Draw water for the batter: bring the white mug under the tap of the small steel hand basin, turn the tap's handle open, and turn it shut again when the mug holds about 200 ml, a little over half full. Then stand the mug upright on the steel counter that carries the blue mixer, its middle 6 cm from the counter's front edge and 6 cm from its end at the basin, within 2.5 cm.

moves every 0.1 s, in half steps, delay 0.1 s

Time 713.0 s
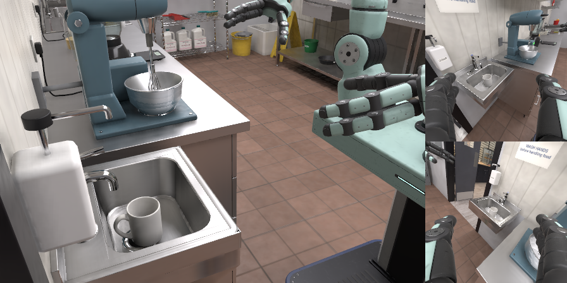C529 R532560535449532420414475544152t500408677i515590678m485590678e610478541 L557562398416531544546501589152t500592677i515409678m485409678e677482395

hold
R498502496t500504500i500497500m500497500 Lt500496500i500504500m500504500
R493502488500500498500t500507500i500493500m500493500 L500500500498500500500t500493500i500508500m500508500
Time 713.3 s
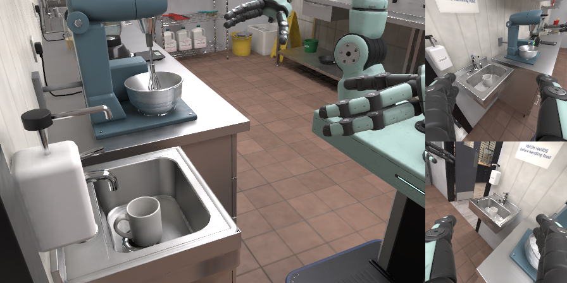C529 R532561534449532420414475544152t500411677i515588678m485588678e610478541 L557562398416531544546501589152t500590677i515412678m485412678e677482395

R485504475502498494500t500510500i500490500m500490500 Lt500490500i500510500m500510500
R478508459502496492500t500510500i500490500m500490500 L500500500500500500500t500489500i500510500m500510500
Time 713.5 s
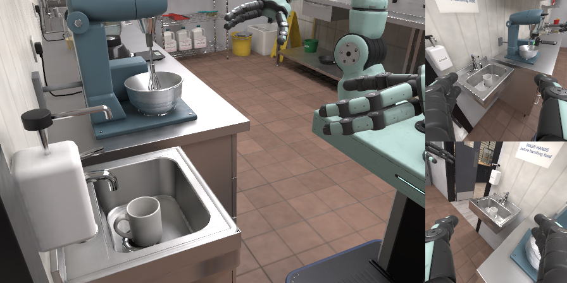C529 R531561532451533420413477544145t500415677i515583679m485583679e610478541 L557562398416531544546502589145t500585677i515417678m485417678e677482395

R469512444503496490500t500509500i500490500m500490500 L500500500502500500500t500491500i500510500m500510500
R460514430503498488500t500507500i500489500m500489500 Lt500493500i500510500m500510500
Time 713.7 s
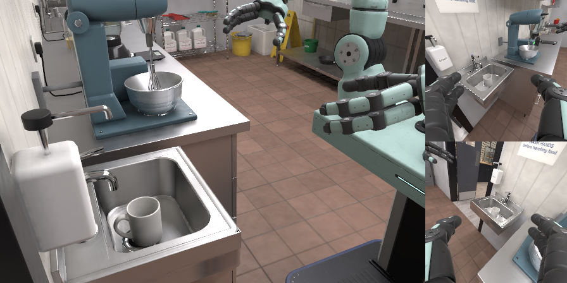C529 R526563525454537419411480541130t500423677i515575679m485575679e610477540 L557562398416531544546501589129t500577677i515425678m485425678e677482395

R454516420505498486500t500506499i500490499m500490499 Lt500494500i500511500m500511500
R451520412505500486500t500506499i500497499m500497499 Lt500494500i500511500m500511500
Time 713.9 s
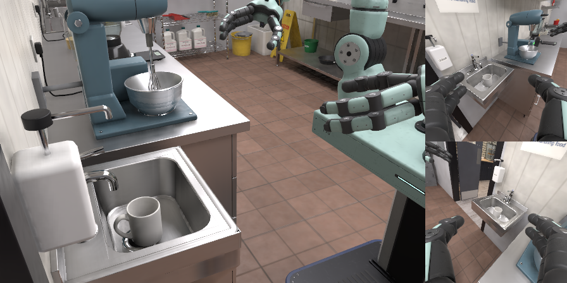C529 R522564518457540419410484540122t500426677i515570678m485570678e609477540 L557562398416531544546501589122t500574677i515430678m485430678e677482395

R449522410505502486500t500506500i500497500m500497500e484500493 Lt500494500i500511500m500511500
R451522412505504486500t500499501i500497501m500497501 Lt500493500i500511500m500511500
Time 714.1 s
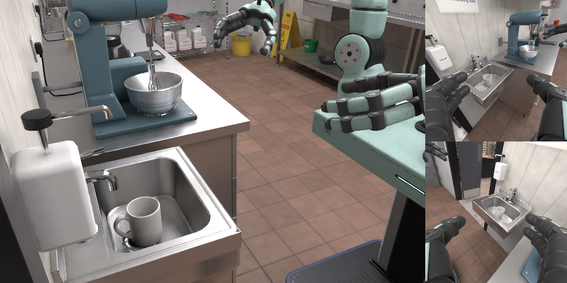C529 R517567508459543420409488540117t500429676i515569678m485569678e607478540 L557562398416531544546501589111t500571677i515437678m485437678e677482395

R454522414505504488500t500507502i500488501m500488501 Lt500492500i500511500m500511500
R454522414505506488500t500499500i500498500m500498500 Lt500492500i500511500m500511500
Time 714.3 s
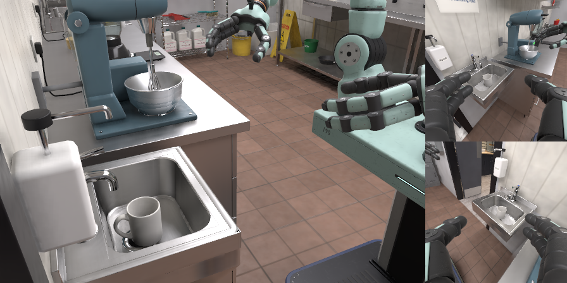C529 R512569499461547421409492540113t500429678i515565679m485565679e604478541 L557562398416531544546501589101t500566677i515443678m485443678e677482395

R454524416507510488500t500504499 Lt500491500i500512500m500512500
R456524416507512488500t500507500i500498500m500498500 Lt500491500i500512500m500512500
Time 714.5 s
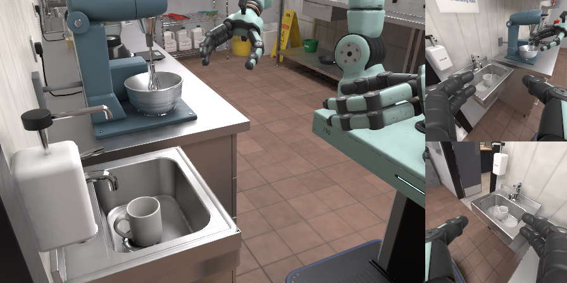C529 R505573488461551423410497544109t500432677i515564678m485564678e600479543 L557562398416531544546501589086t500560677i515452678m485452678e677482395

R458524418507512490500t500502499i500502499m500502499 Lt500491500i500512500m500512500
R460524424508514492500i500502500m500502500 Lt500491500i500512500m500512500
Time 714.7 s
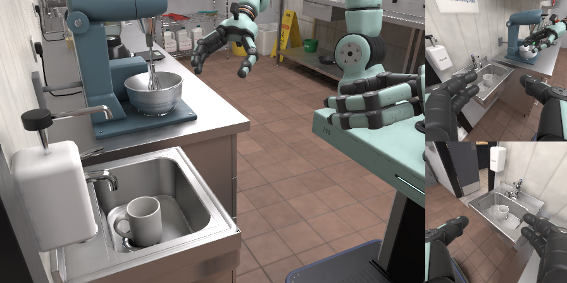C529 R502575481461554426411499546104t500436677i515562678m485562678e595480547 L557562398416531544546501589076t500556677i515457678m485457678e677482395

R462524430506516492500 Lt500491500i500511500m500511500
R467524434506518492500i500502500m500502500 Lt500490500i500505500m500505500
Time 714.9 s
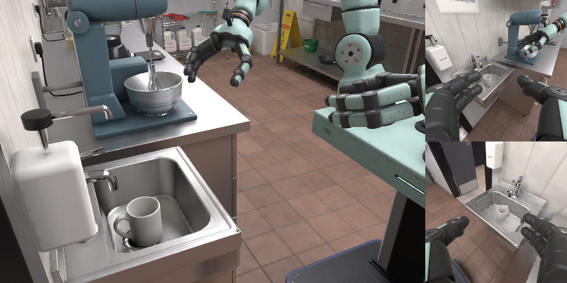C529 R497578474459557429414501551109t500434677i515565678m485565678e589482552 L557562398416531544546501589064t500550677i515464678m485464678e677482395

R467524436508518494500 Lt500489500i500504500m500504500
R471520443506516496500e426536538 Lt500489500
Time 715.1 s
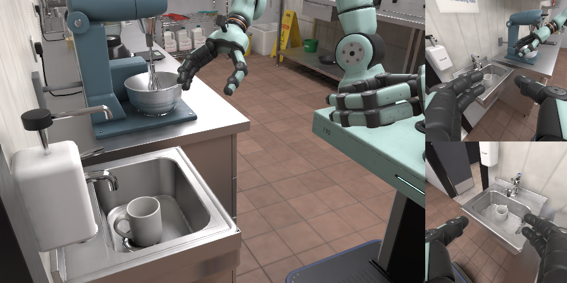C529 R493581465456560434418502557110t500433676i515566678m485566678e581486556 L557562398416531544546501589053t500542677i515466678m485466678e677482395

R480520455506514496500e426544542 Lt500499499
R482516467506514496500e428550544 Lt500493498i500506498m500506498
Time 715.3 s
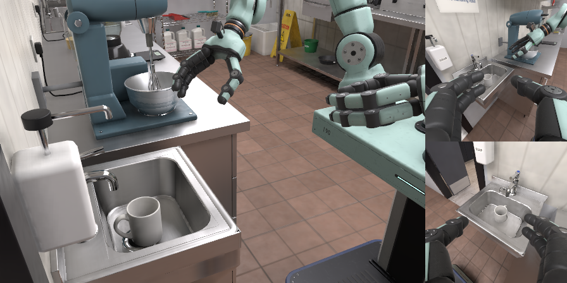C529 R491584461454563437421503561110t500433676i515566678m485566678e573491561 L557562398416531544546501589050t500540677i515467678m485467678e677482395

R480510467504514498500e433546527 Lt500497500i500500499m500500499
R478512465502514498500e436538507 Lt500495500i500499500m500499500
